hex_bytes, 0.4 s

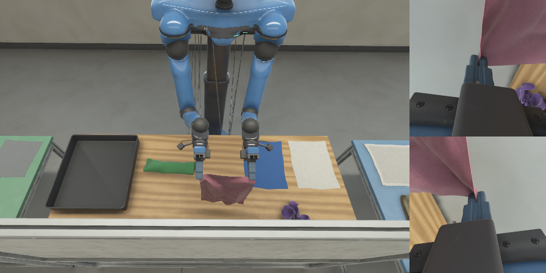R -16 885 365, -1 34 -94, 0 -94 -34, 2. L 207 885 363, -1 34 -94, 0 94 34, 2. Base. Camera 1278, 1 84 54, 100 -1 0

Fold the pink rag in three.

8027769AC800800800FFF8028839AD800800800FFF800800800
